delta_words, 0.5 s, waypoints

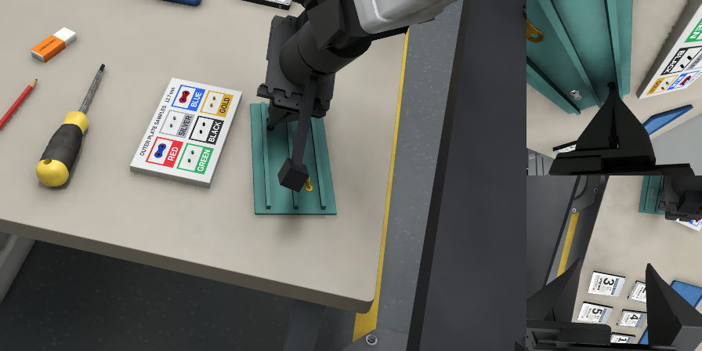R 204 330 633, -16 97 -17, -98 -17 -4, 75. L 45 530 522, -25 83 50, -96 -27 -3, 0. Camera 548, 5 77 64, 100 -6 0

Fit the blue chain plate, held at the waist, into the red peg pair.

R right 0 tipaway 0 L right 2 away 1 tipleft 1
